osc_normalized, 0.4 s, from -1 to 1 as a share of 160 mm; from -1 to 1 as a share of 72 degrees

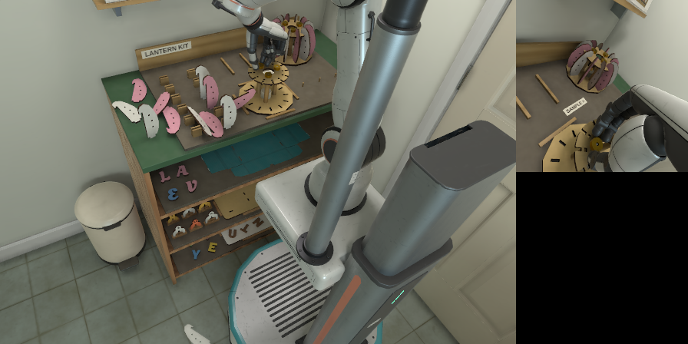R 596 -65 1010, -1 1 -100, 32 -95 -1, 25, tips 21 43 177, 33 89 178, 9 90 178, -14 57 94, -30 56 85. Base. Camera -336 526 1699, 55 -37 -75, -49 -87 7

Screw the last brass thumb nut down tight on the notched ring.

[-0.004, 0.002, -0.007, 0.002, -0.003, 0.472, 0.63, 0.000, 0.000, 0.000, 0.000, 0.000, 0.000, 0.000, 0.000, 0.000, 0.000, 0.000, 0.000, 0.000, 0.000, 0.000, 0.000, 0.000, 0.000]
